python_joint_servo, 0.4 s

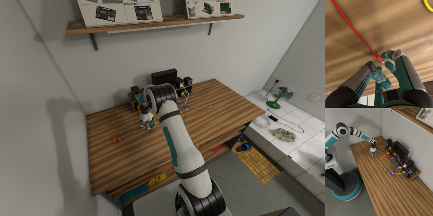R joints 0 52 82 -3 55 163, 648 -8 37, -14 -5 -99, -93 -33 15, 35, tips 0 28 100, 21 -7 146, 14 20 147, -14 20 147, -21 -7 147. Torso joints 683. Base. Camera 19 153 835, 67 -30 -68, -41 -91 0
arm.servo_j([-0.006, 0.906, 1.425, -0.061, 0.953, 2.847])
arm.gripper.move(0.035)
arm.move_thumb(0.000, 0.028, 0.100)
arm.move_index(0.021, -0.007, 0.146)
arm.move_middle(0.014, 0.020, 0.147)
arm.move_ring(-0.014, 0.020, 0.147)
arm.move_little(-0.021, -0.007, 0.147)
torso.move(0.683)
base.move(0.000, 0.000, 0.000)

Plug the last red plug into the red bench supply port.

arm.servo_j([-0.015, 0.960, 1.374, -0.057, 0.948, 2.876])
arm.move_middle(0.014, 0.020, 0.146)
